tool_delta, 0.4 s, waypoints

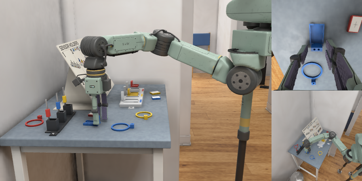R -138 339 913, 0 100 0, 22 0 98, 42. Base. Camera 369, -1 26 97, 100 2 0

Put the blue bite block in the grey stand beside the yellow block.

R500500499500500500474
